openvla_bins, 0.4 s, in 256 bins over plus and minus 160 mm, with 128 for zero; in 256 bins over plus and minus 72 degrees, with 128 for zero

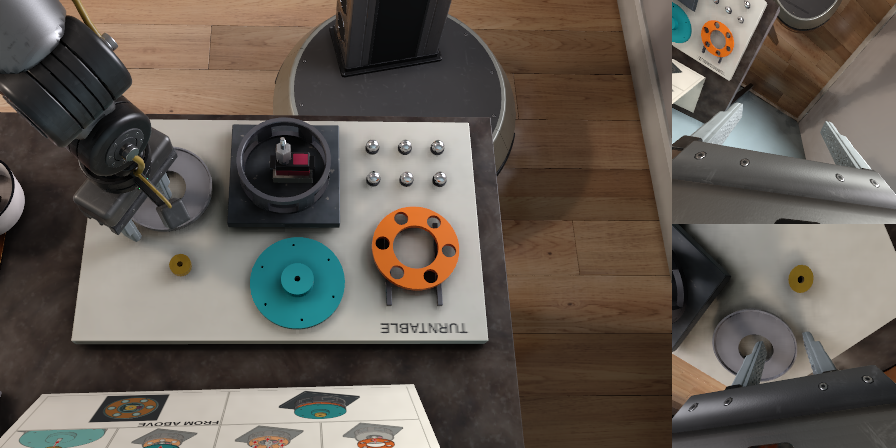R -227 -16 835, -4 37 93, -50 80 -34, 52. L 365 -109 553, -4 37 93, 92 -34 17, 110. Camera 1564, 3 -37 -93

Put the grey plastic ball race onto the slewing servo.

128 128 128 128 128 128 28 128 128 128 128 128 128 255
